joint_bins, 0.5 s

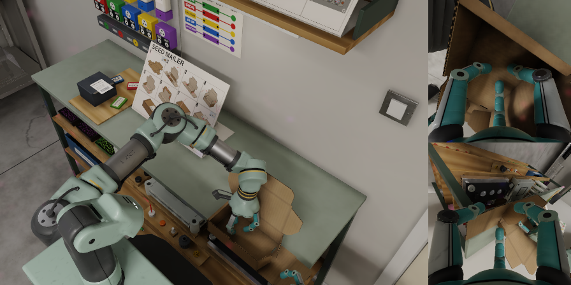R joints 62 70 -90 127 -108 35 146, 390 -168 37, 24 69 -68, 14 67 73, 59, tips 0 -38 146, 32 19 147, -33 19 146. L joints 98 12 -123 85 -89 76 102, 477 48 20, -18 0 -98, 50 86 -9, 33, tips 0 24 146, 21 -12 146, -21 -12 146. Torso joints 330. Base. Camera -66 -347 1106, 51 47 -72, 68 -73 0

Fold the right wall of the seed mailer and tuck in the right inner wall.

130 121 120 116 128 123 134 107 128 128 128 128 128 128 128 128 128 128 128 128 128 128 128 128 63 128 129 128 128 128 128 127 129 128 128 128 128 128
